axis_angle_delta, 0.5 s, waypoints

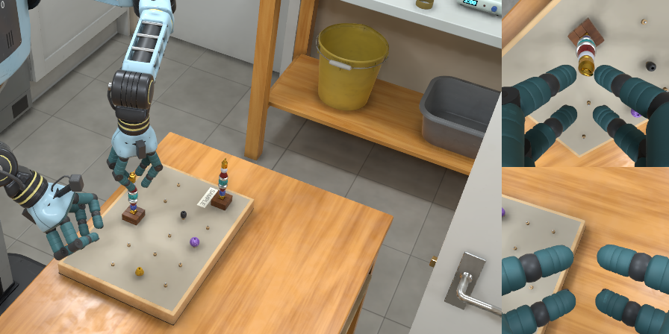R 526 -241 1102, 67 24 -70, 34 -94 0, 14, tips 19 -15 109, 19 15 109, -19 15 109, -19 -15 109. L 469 -22 1049, 0 0 -100, 64 77 0, 12, tips 19 14 131, 19 -14 131, -19 -15 131, -19 14 131. Base. Camera 1072 -954 2086, -27 70 -67, 90 42 8

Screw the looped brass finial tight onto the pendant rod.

right position: 0.0 0.0 0.0; thumb: 0.0 0.0 0.0; index: 0.0 0.0 0.0; middle: 0.0 0.0 0.0; ring: 0.0 0.1 0.0
left position: 0.4 1.5 0.0; rotation: 0.00 0.00 1.00 47.5; gripper: 1.3; thumb: 0.0 0.0 0.0; index: 0.0 0.0 0.0; middle: 0.0 0.0 0.0; ring: 0.0 0.0 0.0
base: 0.0 0.0 0.0
